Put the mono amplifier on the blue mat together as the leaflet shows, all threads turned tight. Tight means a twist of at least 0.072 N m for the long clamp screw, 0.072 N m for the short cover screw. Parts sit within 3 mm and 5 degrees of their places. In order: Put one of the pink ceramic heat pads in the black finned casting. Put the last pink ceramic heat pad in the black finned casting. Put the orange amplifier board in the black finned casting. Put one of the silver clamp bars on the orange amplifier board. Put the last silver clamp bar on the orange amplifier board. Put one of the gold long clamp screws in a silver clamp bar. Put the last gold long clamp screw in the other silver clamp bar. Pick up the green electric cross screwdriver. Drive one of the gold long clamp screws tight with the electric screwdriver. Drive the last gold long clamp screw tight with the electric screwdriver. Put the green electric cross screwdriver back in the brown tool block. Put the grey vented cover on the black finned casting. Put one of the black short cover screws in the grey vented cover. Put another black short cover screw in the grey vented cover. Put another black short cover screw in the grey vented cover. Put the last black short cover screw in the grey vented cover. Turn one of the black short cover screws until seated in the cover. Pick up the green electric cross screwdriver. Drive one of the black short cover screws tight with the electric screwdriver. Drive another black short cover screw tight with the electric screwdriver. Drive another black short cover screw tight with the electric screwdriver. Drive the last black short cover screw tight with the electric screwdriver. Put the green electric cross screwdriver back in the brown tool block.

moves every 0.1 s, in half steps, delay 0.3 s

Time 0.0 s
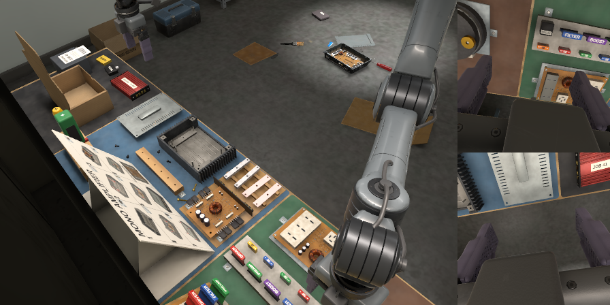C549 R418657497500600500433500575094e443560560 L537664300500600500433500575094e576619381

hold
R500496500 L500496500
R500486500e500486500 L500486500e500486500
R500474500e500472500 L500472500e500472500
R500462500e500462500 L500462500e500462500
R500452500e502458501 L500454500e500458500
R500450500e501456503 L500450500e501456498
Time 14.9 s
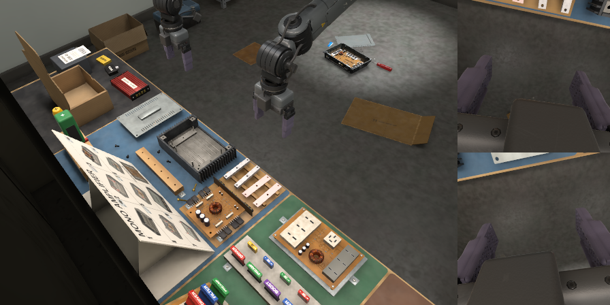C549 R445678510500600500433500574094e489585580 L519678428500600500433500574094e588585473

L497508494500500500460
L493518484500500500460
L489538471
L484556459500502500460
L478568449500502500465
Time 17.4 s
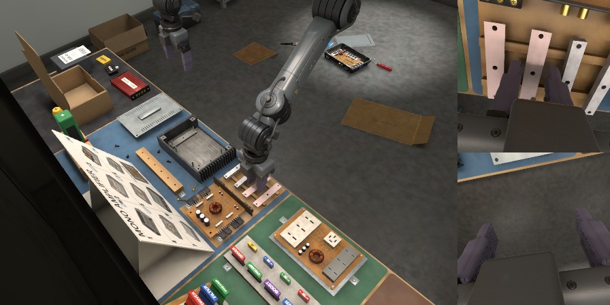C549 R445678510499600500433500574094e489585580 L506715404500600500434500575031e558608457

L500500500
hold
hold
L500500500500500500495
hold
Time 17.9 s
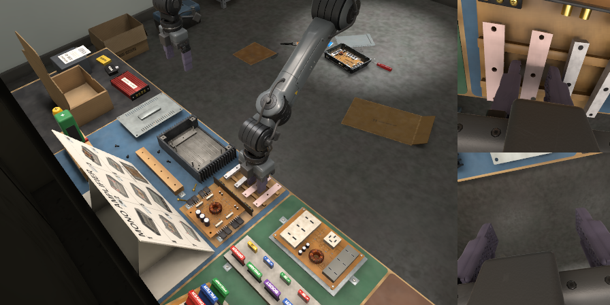C549 R445678510500600500433500574094e489585580 L507716404500600500434500575031e557608457

L500500500500500500495
hold
L500500500500500500495
hold
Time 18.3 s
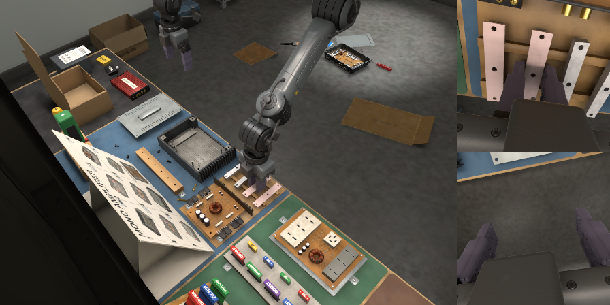C549 R445678510500600500433500574094e489585580 L507716404500600500434500575023e557608457

hold
hold
L500486500
L499470502
L490448510
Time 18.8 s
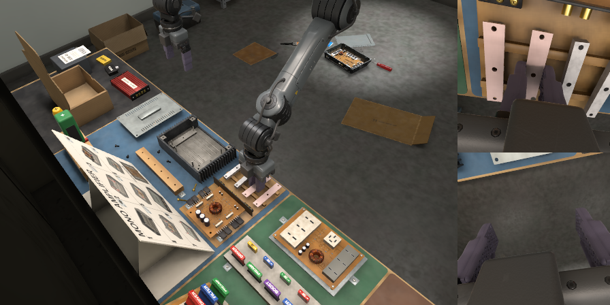C549 R445678510500600500433500574094e489585580 L507716404500600500434500575019e557608457

L475436520
L450452543
L428478563
L418492573
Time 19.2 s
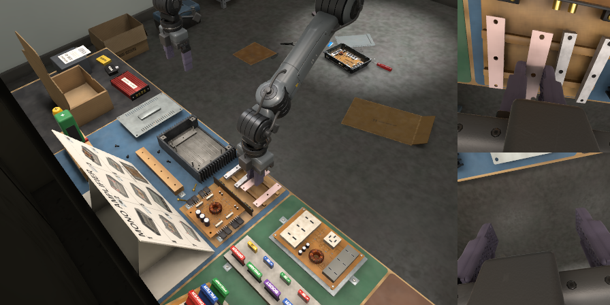C549 R445678510500600500433500574094e489585580 L505707405500600500434500575019e560606460

L417494575500498500500
L415494574
L413494573
L415494574
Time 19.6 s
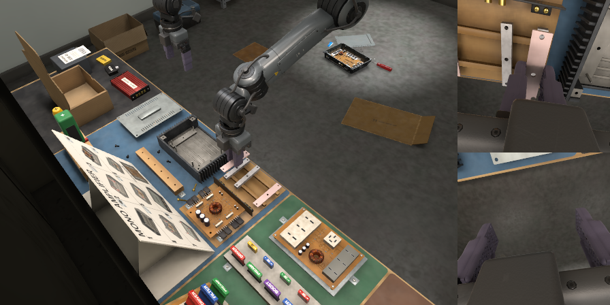C549 R445678510499600500433500574094e489585580 L489702419500600500434500575019e561607457

L417494575502498501500
L417494575
L418494573
L423500567
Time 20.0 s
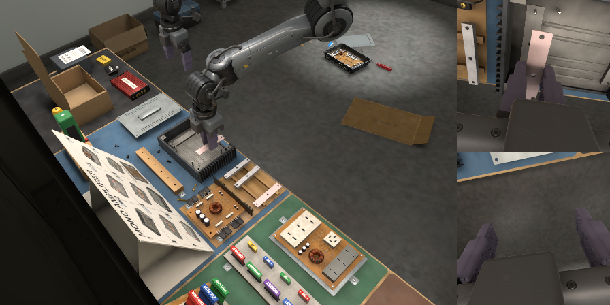C549 R445678510499600500433500574094e489585580 L470701435500600500434500575019e552610452

L436508556
L463518532
L490524510
L500516500
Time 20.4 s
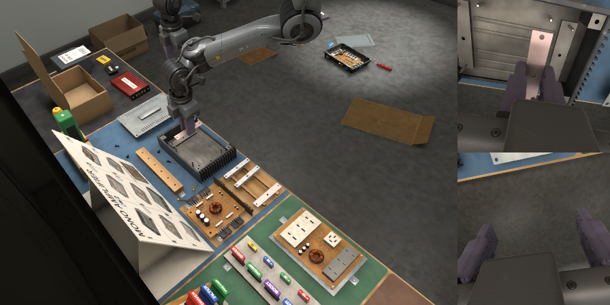C549 R445678510499600500433500574094e489585580 L453700451500600500433500574019e536612452

L500504500500498500500
hold
hold
hold
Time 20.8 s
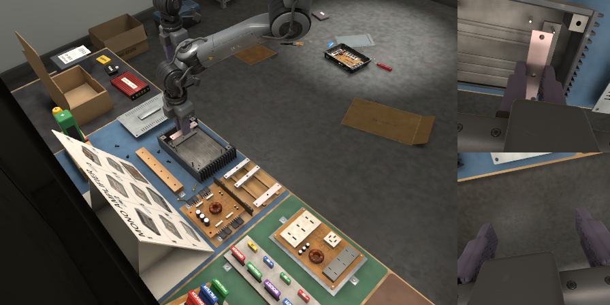C549 R445678510500600500433500574094e489585580 L450704453500600500433500574019e529611455

hold
Le503502490
Le506504481
Le507506479
L499504502
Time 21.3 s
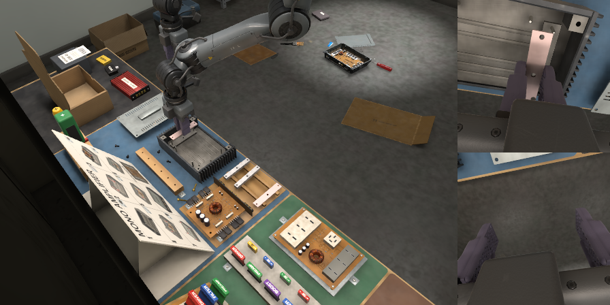C549 R445678510500600500433500574094e489585580 L450704453500600500432500574019e529611455

L493510508502500501500
L489512512
L488512514502502501500
L491512511
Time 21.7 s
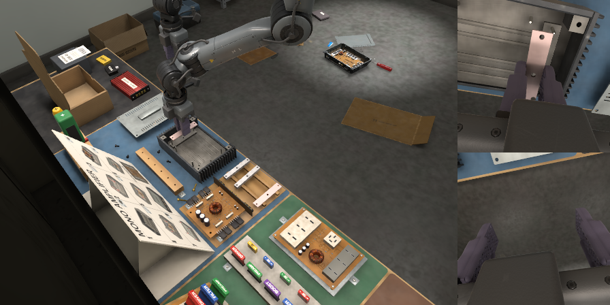C549 R445678510500600500433500574094e489585580 L450705454500600500432500574019e530612451

L496512507e494500494
L500512500e498502487
L502514497e499502490
L500516500e494500494
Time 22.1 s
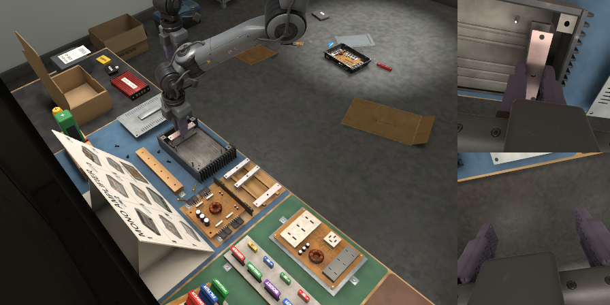C549 R445678510499600500433500574094e489585580 L447708456499600501433499574019e527611453

L499522502e490500494
L500522500e488500493
L500518500e491500492
L500514500e494500494
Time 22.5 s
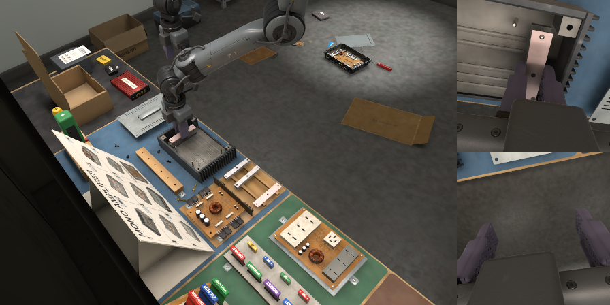C549 R445678510499600500433500574094e489585580 L448711456499600501433499574019e526612451

Le498500496
hold
hold
L500500500500500500510
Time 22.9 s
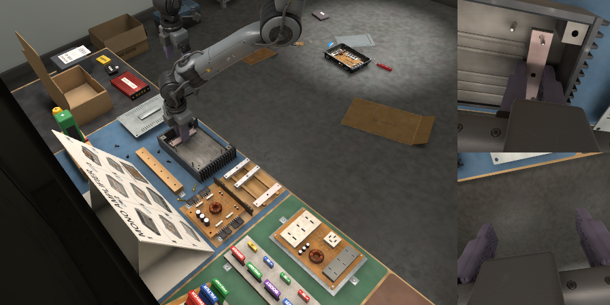C549 R445678510499600500433500574094e489585580 L447715456499600501433499574019e524612449

L500500500500500500506
hold
hold
hold
hold
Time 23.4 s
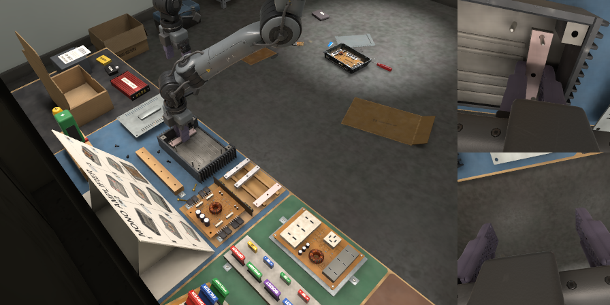C549 R445678510500600500433500574094e489585580 L447715456499600501433499574026e523612449

hold
hold
hold
hold
hold
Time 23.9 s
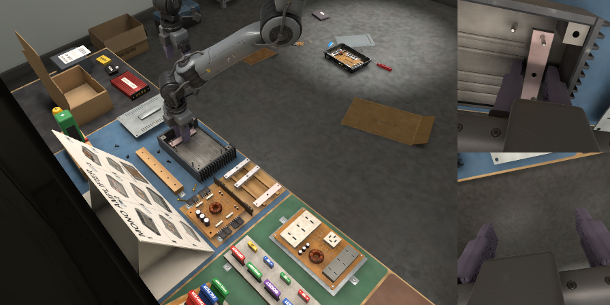C549 R445678510500600500433500574094e489585580 L448715456499600501433499574025e524612449

L500486500
L503470499500500500506
L512448491
L527436476
L555456455
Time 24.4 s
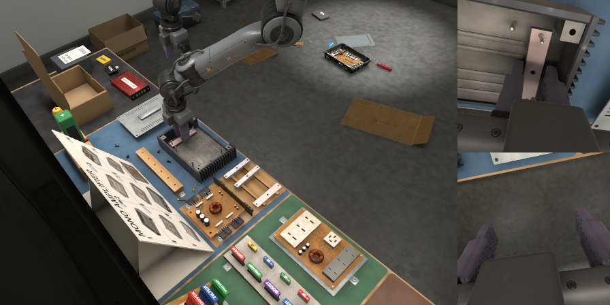C549 R445678510499600500433500574094e489585580 L447713456499600501433499574025e524612449

L579482437
L591496428498498499500
L591498428
L590498427
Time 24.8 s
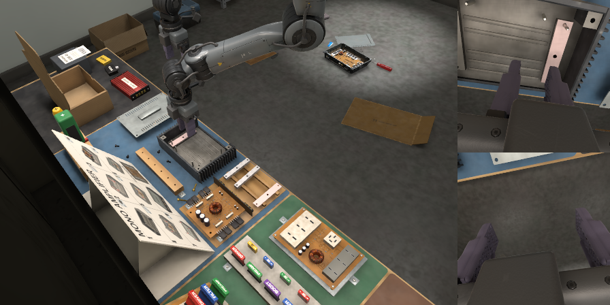C549 R445678510500600500433500574094e489585580 L456702449499600501433498574031e537613446

L590498427
L589498428
L589498428
L590498427
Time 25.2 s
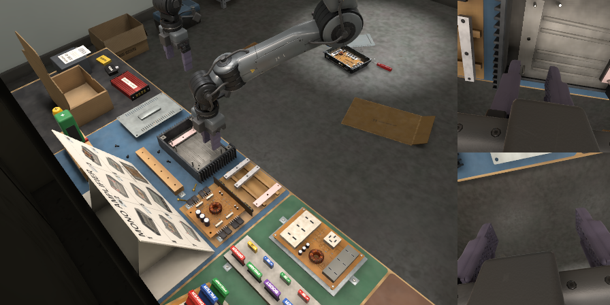C549 R445678510500600500433500574094e489585580 L476701433499600501432499574031e556611445

L590498427
L589498428
L586498429498498499500
L581502433
